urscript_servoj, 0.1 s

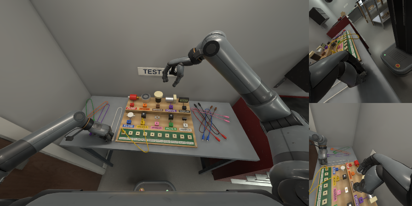R joints 48 52 -24 113 88 -80 19, 541 -77 333, -25 24 -94, 70 72 0, 36, tips 17 20 124, 26 74 125, 6 73 125, -13 40 67. L joints -2 71 -20 114 99 -65 -74, 388 297 16, -1 0 -100, 3 100 0, 7, tips 17 -35 123, 25 -59 124, 6 -58 124, -13 -40 64. Torso joints 749. Base. Head 0 49. Camera 128 0 642, 66 0 -75, 0 -100 0
servoj([0.8394, 0.9020, -0.4169, 1.9784, 1.5361, -1.4037, 0.3394]) # right
rq_move(158) # right
set_thumb([0.017, 0.020, 0.124]) # right
set_index([0.026, 0.074, 0.125]) # right
set_middle([0.006, 0.073, 0.125]) # right
set_ring([-0.013, 0.040, 0.067]) # right
servoj([-0.0408, 1.2349, -0.3536, 1.9938, 1.7258, -1.1329, -1.2917]) # left
rq_move(236) # left
set_thumb([0.017, -0.035, 0.123]) # left
set_index([0.025, -0.059, 0.124]) # left
set_middle([0.006, -0.058, 0.124]) # left
set_ring([-0.013, -0.040, 0.064]) # left
set_torso([0.749])
set_base([0.000, 0.000, 0.0000])
set_head([-0.0001, 0.8485])

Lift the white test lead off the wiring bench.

servoj([0.8413, 0.9003, -0.4187, 1.9758, 1.5353, -1.4039, 0.3392]) # right
set_index([0.025, 0.074, 0.125]) # right
servoj([-0.0378, 1.2300, -0.3584, 1.9868, 1.7235, -1.1331, -1.2955]) # left
rq_move(255) # left
set_thumb([0.019, -0.048, 0.119]) # left
set_index([0.024, -0.052, 0.123]) # left
set_middle([0.006, -0.052, 0.122]) # left
set_ring([-0.013, -0.040, 0.061]) # left
set_base([0.000, 0.000, 0.0003])
